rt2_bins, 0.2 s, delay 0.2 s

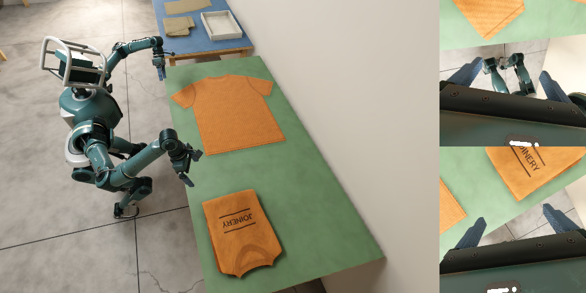R 464 -539 1087, 33 -12 -94, -35 -94 0, 110. L 422 255 965, -2 -52 -85, -21 -83 51, 110. Base. Camera 405 -1059 1943, 18 58 -80, 97 -26 3

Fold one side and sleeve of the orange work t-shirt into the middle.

0 128 128 128 128 128 128 0 136 123 118 151 132 134 0 128 128 128
